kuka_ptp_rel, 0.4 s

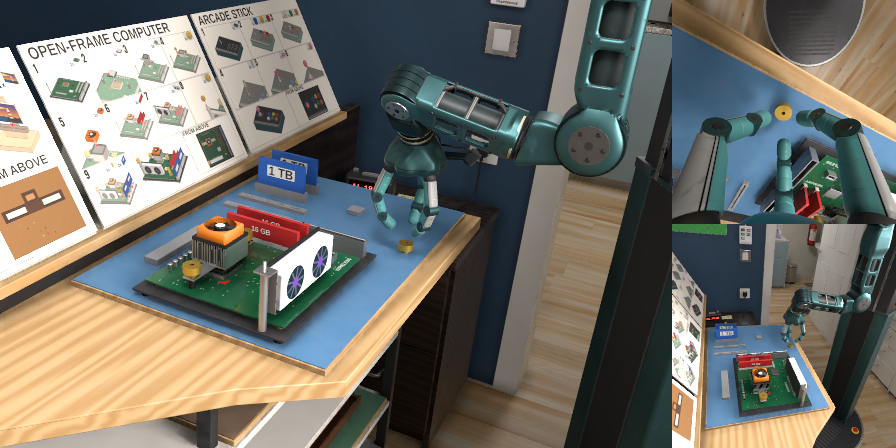R joints 26 -9 110 -40 -102 -93, 268 -167 67, 1 0 -100, 52 85 1, 36, tips 0 -26 152, 22 13 153, -23 13 152. Torso joints 825. Base. Camera 478 946 563, -8 -91 -41, -100 5 7

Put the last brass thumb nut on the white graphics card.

PTP_REL {A1 0.46, A2 0.08, A3 -2.13, A4 0.26, A5 1.30, A6 1.31}
GRIP(36.1)
